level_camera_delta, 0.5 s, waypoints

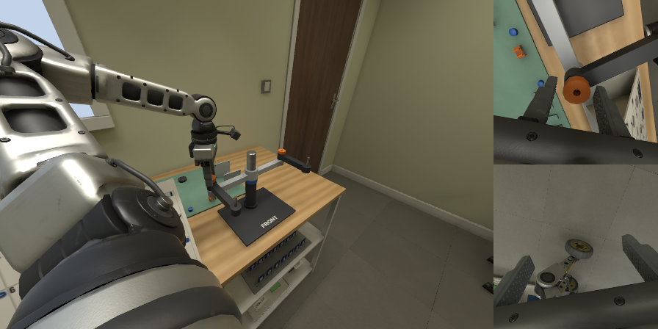R 336 503 -465, 0 100 0, -42 0 -91, 110. L -113 291 424, 0 100 0, 5 0 -100, 46. Base. Head 55 30. Camera 1295, 0 50 87, 100 0 0

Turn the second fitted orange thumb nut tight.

L500500500500512500480 B500500500
